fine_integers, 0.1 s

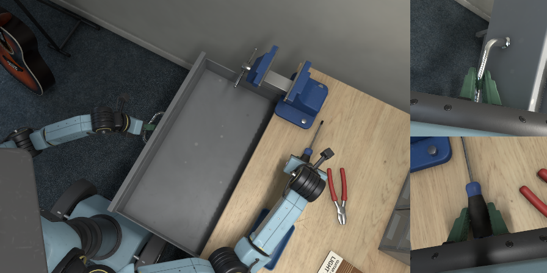R 577 -567 900, 47 -1 -88, -2 -100 0, 33. L 477 -52 769, 39 -47 -79, 0 -86 51, 12. Camera 270 -385 1951, 22 12 -97, 48 -88 0
57705,-56655,90002,30423,-300,7665,3255,47683,-5236,76925,25587,1426,5233,1204

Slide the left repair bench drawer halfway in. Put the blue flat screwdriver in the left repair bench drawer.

57636,-56637,90753,30430,-290,7665,2260,47655,-5816,76923,25571,1289,5279,0
